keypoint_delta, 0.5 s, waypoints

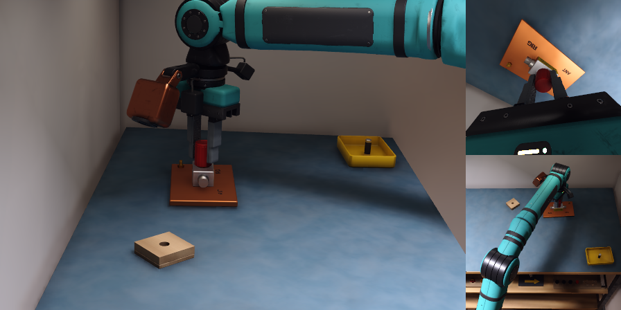R -34 414 1248, 0 100 0, 80 0 -60, 29. Camera 1278, 1 32 95, 100 -4 0

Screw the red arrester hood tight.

R499500499546500491457500511
